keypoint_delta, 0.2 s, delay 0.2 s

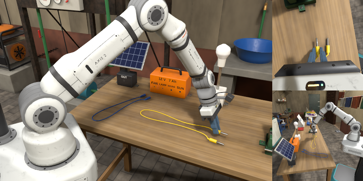R 313 639 824, 30 94 -18, -54 1 -84, 13. Base. Camera 675, -1 48 88, 100 2 0

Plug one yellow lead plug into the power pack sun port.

R475462517497500513523500531 B500500500
